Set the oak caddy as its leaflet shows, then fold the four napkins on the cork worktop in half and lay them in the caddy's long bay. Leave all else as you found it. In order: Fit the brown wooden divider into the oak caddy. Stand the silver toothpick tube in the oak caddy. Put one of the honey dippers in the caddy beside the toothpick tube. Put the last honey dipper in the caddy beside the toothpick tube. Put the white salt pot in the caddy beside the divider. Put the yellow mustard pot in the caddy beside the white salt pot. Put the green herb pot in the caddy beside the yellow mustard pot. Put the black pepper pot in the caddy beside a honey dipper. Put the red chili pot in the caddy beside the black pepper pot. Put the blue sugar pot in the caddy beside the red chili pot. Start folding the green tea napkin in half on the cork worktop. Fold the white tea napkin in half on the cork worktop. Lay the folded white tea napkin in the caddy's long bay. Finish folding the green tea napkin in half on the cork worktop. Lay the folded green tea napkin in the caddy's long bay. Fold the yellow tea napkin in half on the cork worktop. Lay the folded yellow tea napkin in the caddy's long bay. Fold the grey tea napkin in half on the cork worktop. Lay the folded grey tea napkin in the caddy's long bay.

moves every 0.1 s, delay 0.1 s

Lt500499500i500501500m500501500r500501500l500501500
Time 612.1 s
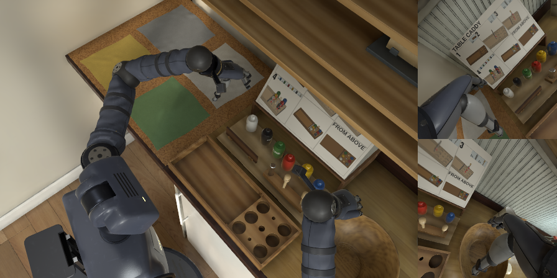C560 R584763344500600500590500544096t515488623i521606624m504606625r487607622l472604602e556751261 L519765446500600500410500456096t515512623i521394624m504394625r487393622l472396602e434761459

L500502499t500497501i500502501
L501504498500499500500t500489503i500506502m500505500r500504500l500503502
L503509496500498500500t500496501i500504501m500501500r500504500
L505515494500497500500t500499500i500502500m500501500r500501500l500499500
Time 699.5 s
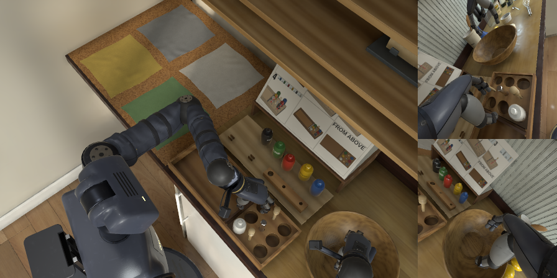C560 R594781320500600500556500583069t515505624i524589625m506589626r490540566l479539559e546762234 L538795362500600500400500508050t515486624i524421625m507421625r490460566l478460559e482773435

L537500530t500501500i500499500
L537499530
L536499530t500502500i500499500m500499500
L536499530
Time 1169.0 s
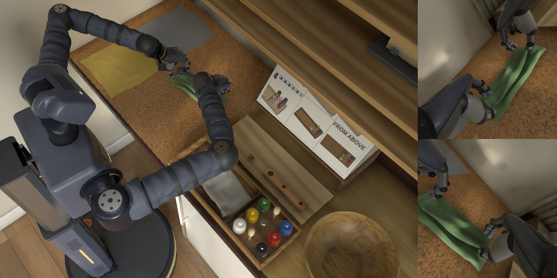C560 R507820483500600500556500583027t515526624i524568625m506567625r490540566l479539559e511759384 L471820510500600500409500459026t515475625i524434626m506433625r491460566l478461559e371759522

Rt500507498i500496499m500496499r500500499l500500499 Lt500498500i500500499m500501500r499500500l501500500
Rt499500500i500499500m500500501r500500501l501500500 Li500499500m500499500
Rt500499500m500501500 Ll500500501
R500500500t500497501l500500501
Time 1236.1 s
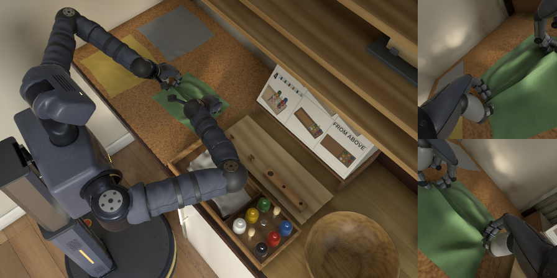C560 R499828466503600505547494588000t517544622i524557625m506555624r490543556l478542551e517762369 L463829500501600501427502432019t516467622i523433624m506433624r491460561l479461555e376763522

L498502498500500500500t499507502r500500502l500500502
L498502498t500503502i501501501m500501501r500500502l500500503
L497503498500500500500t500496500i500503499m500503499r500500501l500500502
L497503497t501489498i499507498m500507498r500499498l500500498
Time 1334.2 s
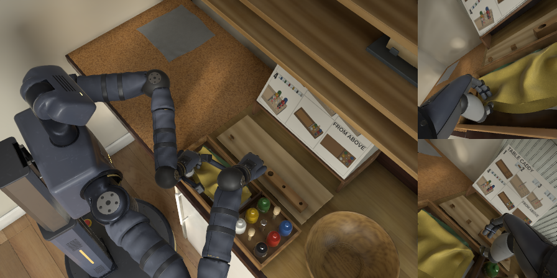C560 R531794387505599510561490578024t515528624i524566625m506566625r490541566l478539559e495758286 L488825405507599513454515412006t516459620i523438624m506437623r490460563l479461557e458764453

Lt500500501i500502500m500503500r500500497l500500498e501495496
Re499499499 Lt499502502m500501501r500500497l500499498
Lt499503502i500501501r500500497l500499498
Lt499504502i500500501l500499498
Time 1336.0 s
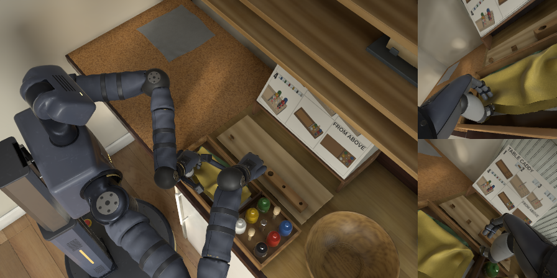C560 R531794387505599510561489578024t515528624i524566625m506566625r490541566l478539559e495758286 L488825405508599514454516412017t515469624i524437625m506436625r490460566l478461560e458761452

L500500500
L500498501499502501500
L500495502498502501500t500506501e499500507
L500492502498502501500t500503501e498504511
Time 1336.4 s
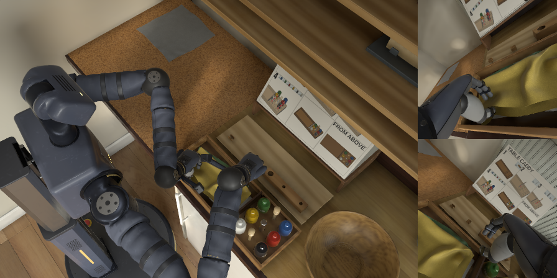C560 R531794387505599510561490578024t515528624i524566625m506566625r490541566l478539559e495758286 L488824405506599513452514413024t514476625i524437625m506436625r490460566l478461560e458761453

L501490504498503501500t501496499e498503511
L501490505498506501500t501493499e497499515
L501489507498508500500e497495517
L501488509498510500500t500496499
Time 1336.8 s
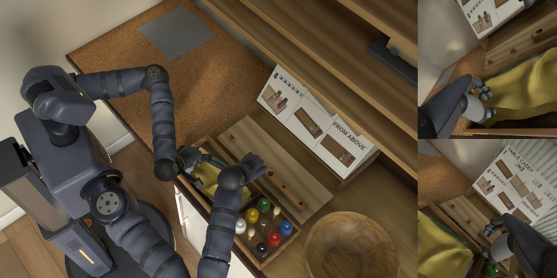C560 R531794387505599510561489578024t515528624i524566625m506566625r490541566l478539559e495758286 L488820407506599509446511416021t515473625i524437625m506436625r490460566l478461560e456761459

L500488512499513500500
L500487513499514500500
L500486513499515501500
L501486513499515501500
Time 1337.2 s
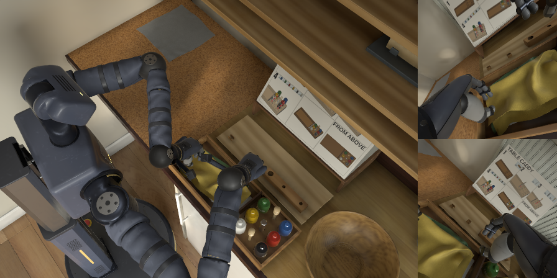C560 R531794387505599510561489578024t515528624i524566625m506566625r490541566l478539559e495758286 L488815411507600506433509426018t515470624i524437625m506436625r490460566l478461560e454757467

L501488513499514500500
L500490511499513500500e487484524
L500491508499510500500e489484518
L500494506499506500500e492490512
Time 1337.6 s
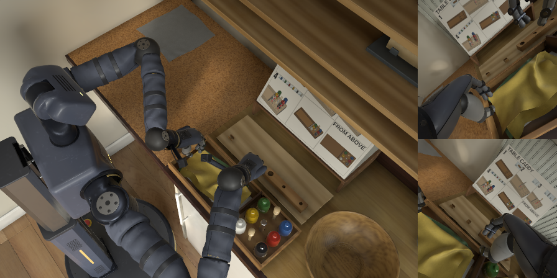C560 R531794387505599510561490578024t515528624i524566625m506566625r490541566l478539559e495758286 L489810416507600503419508442018t515470624i524437625m506436625r490460566l478461560e449751478

L500497503499503500500
hold
hold
hold
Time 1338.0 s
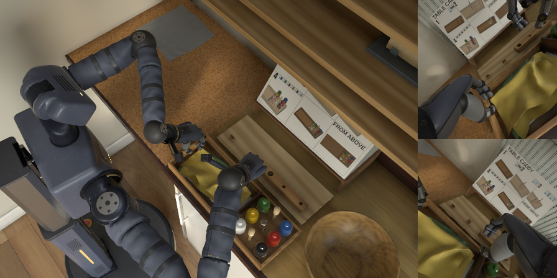C560 R531794387505599510561490578024t515528624i524566625m506566625r490541566l478539559e495758286 L489808417507600502416507447018t515470624i524437625m506436625r490460566l478461560e447749481

R499501500 L500500499500502500500
R498502499 L499500498501504500500
R496504498501500499500 L498501497501507499500
R495506498i500501500 L498502495500511498500
R494507497501501499500t501504500i500499500m500498500 L497502494500514498500
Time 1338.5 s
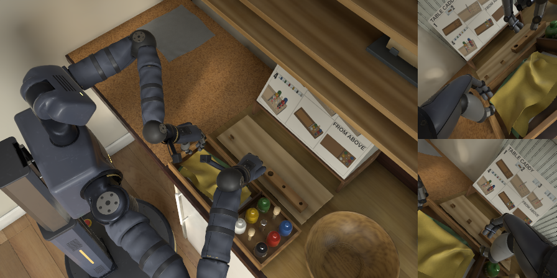C560 R530795387505599510561489578024t515528624i524566625m506566625r490541566l478539559e494758285 L489808417508600502413508452018t515470624i524437625m506436625r490460566l478461560e446749481

R493508497501501499500t500501500m500499500 L496502493501515497500
R493508497501500498500t501504500i500498500m500498500 L497502493501516497500
R493508497501500498500t500499500 L497503492500516497500
R493508497501501499500 L496503492500516497500e494499509
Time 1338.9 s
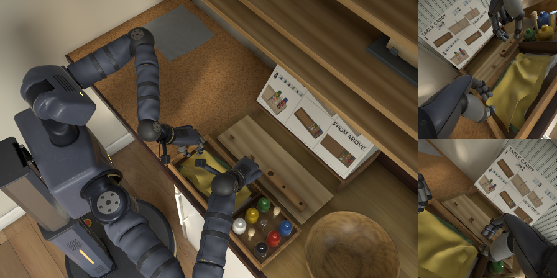C560 R527798386508599512561486578019t515531624i524565625m506565625r490541566l478539559e491760282 L487809413513599501404513475018t515470624i524437625m506436625r490460566l478461560e444749486

R493509497501501499500t500499500i500501500 L496503493500516497500e493499510
R493509496502500498500i500499500 L497502493499516497500e492501511
R493508497 L497502493499516497500
R493508497501501499500 L497502493499516497500
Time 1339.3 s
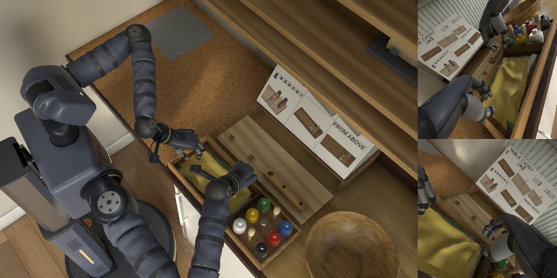C560 R524802384510598514562483577020t515529624i524565625m506564625r490541566l478539559e488761279 L486811410517599497401517499018t515470624i524437625m506436625r490460566l478461560e441749490

R493509497501501499500i500501500 L497503493499516497500
R493509497501501499500t500504500i500499500m500498500 L497503493499516497500
R494508497501501498500t500499500i500501500m500501500 L497502493499516497500
R493508497501500498500t500504499i500498499m500498499 L497502493499516497500e492501509
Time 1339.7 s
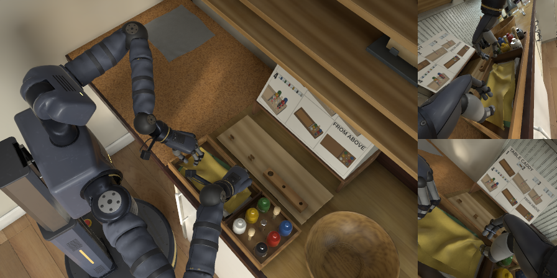C560 R522805383511598515562481576019t515530624i524564625m506564625r490541566l478539559e486761278 L485812407520598493404521519018t515470624i524437625m506436625r490460566l478461560e438751493

R493508496501500499500t500499500i500499500m500499500 L497502493498516497500e492500508
R493509497501500499500 L497503493498516498500
R494509497501501499500m500500501 L497504494498515498500
R495510498501501499500 L498505495499512498500
